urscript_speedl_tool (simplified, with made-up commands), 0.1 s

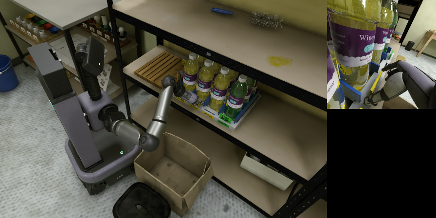R 166 870 855, 35 84 41, 77 -1 -64, 53, tips 13 -5 104, 12 84 105, 5 37 61, -8 34 54. Base. Camera 1521, 0 74 67, 100 0 0

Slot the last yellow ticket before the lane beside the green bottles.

speedl(in_tool([0.020, -0.016, -0.109, 0.00, 0.00, 0.00]), a=5)
rq_move(88)
set_thumb([0.000, 0.000, 0.000])
set_index([0.000, 0.000, 0.000])
set_middle([0.000, 0.000, 0.000])
set_ring([0.000, 0.000, 0.000])
set_base([0.000, 0.000, 0.00])
